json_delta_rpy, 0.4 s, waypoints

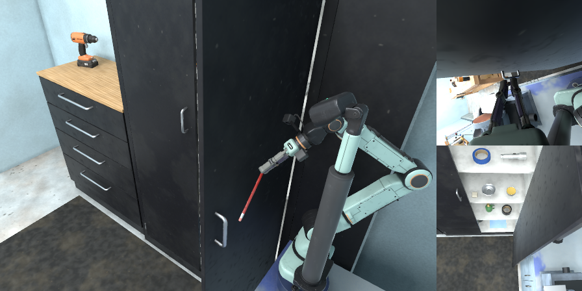R 144 85 368, 55 46 -70, -7 -81 -59, 6. Camera -142 698 878, 49 -67 -55, -80 -60 2

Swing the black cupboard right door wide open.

{"done": true}
